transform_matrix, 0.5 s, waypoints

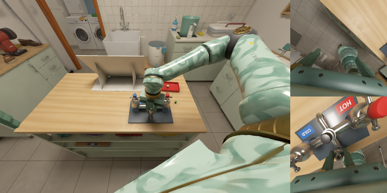R 381 -200 97, 0 0 -100, -69 -72 0, 29. L 413 303 281, 0 0 -100, 0 -100 0, 110. Base. Head -27 48. Camera 130 -36 539, 59 -30 -75, -45 -89 0
right matrix: 0.720 -0.694 -0.001 0.381 -0.694 -0.720 0.001 -0.200 -0.002 0.000 -1.000 0.097; gripper: 0.029
left matrix: 1.000 0.000 -0.001 0.413 0.000 -1.000 0.000 0.303 -0.001 0.000 -1.000 0.281; gripper: 0.110
base: 0.000 0.000 0.000
head: -0.470 0.842

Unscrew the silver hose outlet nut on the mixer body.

right matrix: 0.992 0.126 -0.001 0.381 0.126 -0.992 0.001 -0.200 -0.001 -0.001 -1.000 0.097; gripper: 0.044
left matrix: 1.000 0.001 -0.001 0.413 0.001 -1.000 0.000 0.303 -0.001 0.000 -1.000 0.281
